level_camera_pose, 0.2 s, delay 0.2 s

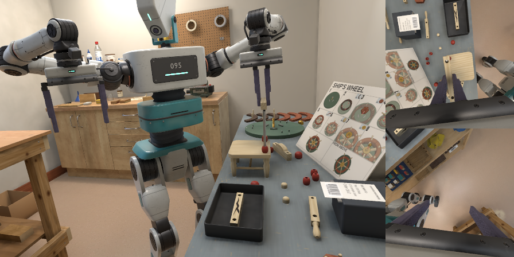R -344 146 729, 0 100 0, -88 0 -48, 128. L 223 149 832, 3 100 -6, -96 5 26, 17. Base. Camera 392, -2 25 97, 100 9 0
R414536432500600500412500452128 L556537458503600494404505526017 B500500500

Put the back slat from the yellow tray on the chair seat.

L556540458503600495404504526000
